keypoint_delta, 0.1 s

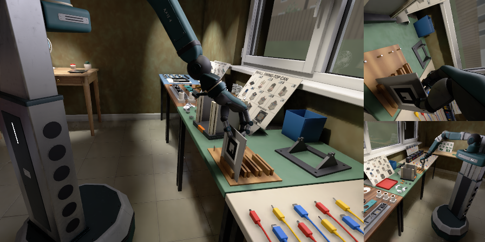R 184 249 550, 9 88 -46, 98 0 19, 23, tips 15 28 125, 24 66 125, 7 66 125. Base. Camera 1095, 2 36 93, 100 -5 0

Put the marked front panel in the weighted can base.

R500500500510500502490500498t500506500i500495500m500496500 B500500500
